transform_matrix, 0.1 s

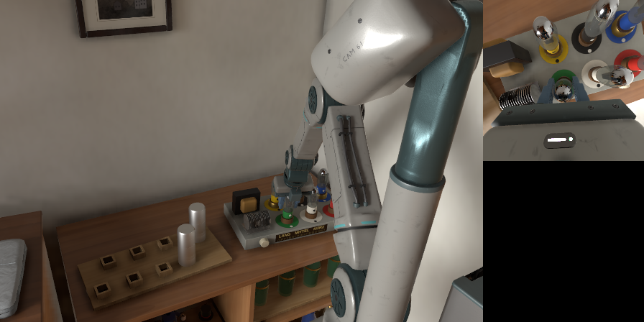R 610 -231 99, 32 -14 -94, -36 -93 1, 35. Base. Camera -322 501 921, 74 -44 -50, -50 -87 3
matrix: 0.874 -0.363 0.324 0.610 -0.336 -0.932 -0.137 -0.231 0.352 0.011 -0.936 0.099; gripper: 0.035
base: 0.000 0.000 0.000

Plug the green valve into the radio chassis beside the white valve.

matrix: 0.874 -0.363 0.322 0.610 -0.336 -0.932 -0.136 -0.231 0.350 0.011 -0.937 0.101; gripper: 0.025
